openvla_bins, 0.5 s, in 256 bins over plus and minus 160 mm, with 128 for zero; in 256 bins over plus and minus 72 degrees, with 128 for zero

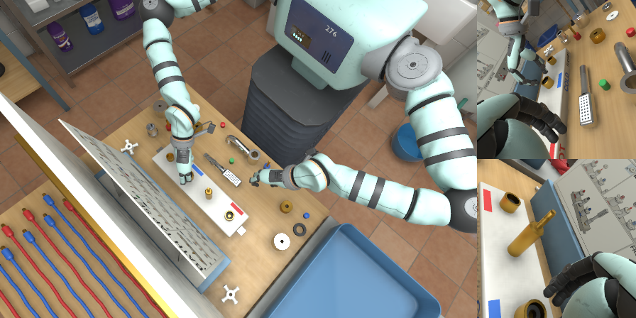R -156 44 844, -9 38 92, -7 92 -39, 24, tips 13 19 105, 20 55 105, 6 56 105. L 79 72 809, -8 38 92, 99 17 2, 33, tips 13 -17 105, 20 -62 106, 5 -62 105. Base. Camera 881, 9 -38 -92

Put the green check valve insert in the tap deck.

101 57 129 128 131 135 142 128 125 128 128 133 128 128 134 128 71 80 176 125 142 160 109 128 128 128 128 128 128 128 127 128 128 128 128
